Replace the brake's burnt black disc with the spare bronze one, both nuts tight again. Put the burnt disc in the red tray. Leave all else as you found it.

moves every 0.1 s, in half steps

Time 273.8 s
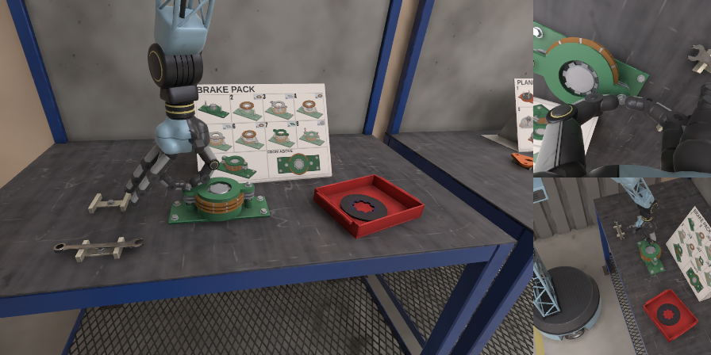C530 R457595399500600499414499449008t500483658i530625657m500514660r470625657e488425351

R500502500500564500500t500503498i500493506m500497497r500494505
R500502500500590500500i500493506m500496498r500493506e460482515
R498500501500602500500i500493506r500492506
R500500500500604500500i500494505r500492506
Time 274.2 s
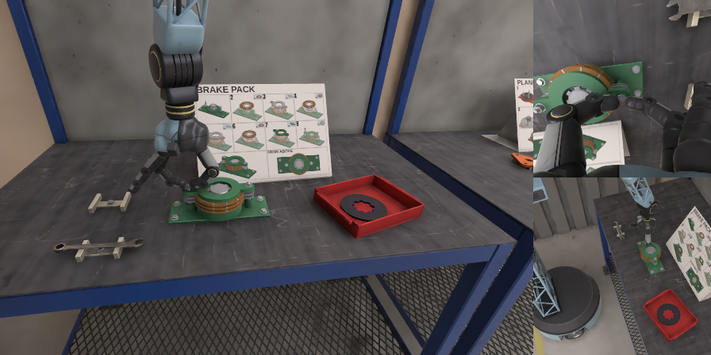C530 R457595399499600500400499509007t500484657i530617663m500514659r470616664e481422354

R500500500499606498500i500496503r500493505
R500500500497606499500t500502500i500499500r500495504
R500502500497606499500i500501499
R502502499500604500500i500498501r500498501
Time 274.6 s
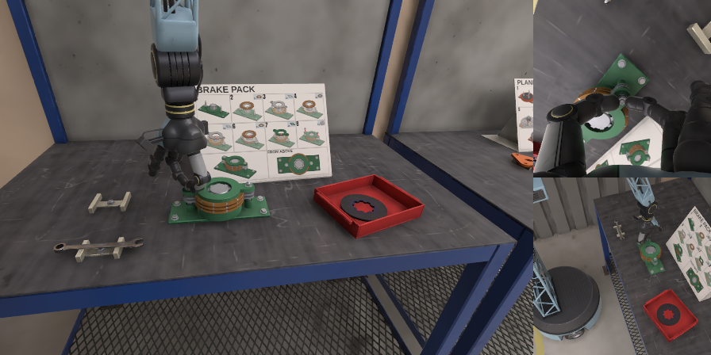C530 R457594399500600500433500575007t500484657i530615665m500514659r470611668e470418357

R502502499500604500500i500495503
R502502499500604500500e462494510
R502502499497596499500
R501502497497578499500m500496499
